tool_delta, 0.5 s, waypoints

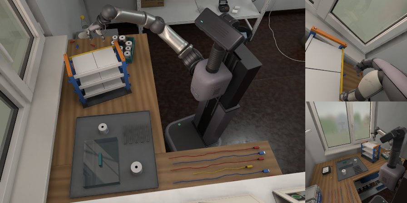R -306 798 929, 0 100 1, -96 0 28, 61, tips 13 2 105, 20 75 105, 6 76 105, -8 34 55. Base. Camera 1207, 0 84 54, 100 0 0

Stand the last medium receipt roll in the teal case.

R699437506500500468500t501500500i500500500m500500500
